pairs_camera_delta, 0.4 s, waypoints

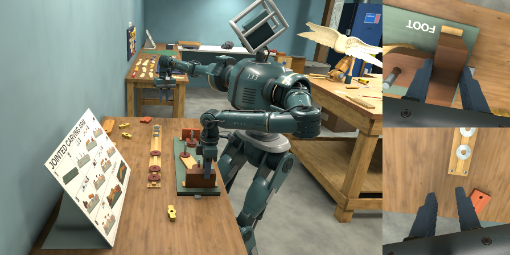R -149 -150 1585, -8 92 37, -89 10 -44, 25. L 55 165 1073, -6 93 37, 9 38 -92, 35. Base. Camera 631, 6 -92 -38

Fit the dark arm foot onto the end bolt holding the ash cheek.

R: position x=-35 y=+15 z=-10 rotation rx=-0.2 ry=+2.1 rz=+0.9 grip=+40 | L: position x=+1 y=-8 z=-3 rotation rx=+0.0 ry=+0.0 rz=+0.1 grip=+11 | base forward=+0 left=+0 turn_left=+0.0
